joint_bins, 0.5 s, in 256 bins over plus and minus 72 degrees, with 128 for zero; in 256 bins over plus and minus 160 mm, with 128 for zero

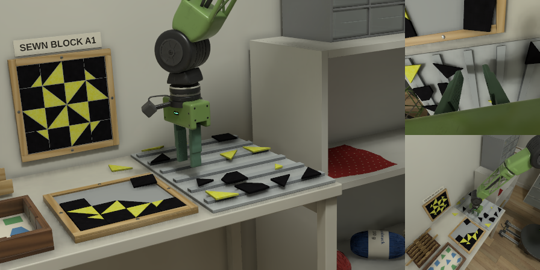R joints -2 46 99 0 34 -63, 890 24 41, 1 0 -100, 90 -44 0, 42. Torso joints 607. Base. Camera 241 1071 442, 49 -83 -27, -87 -49 -5

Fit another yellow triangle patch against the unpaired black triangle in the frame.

141 127 130 128 127 61 102 128 128 128 128
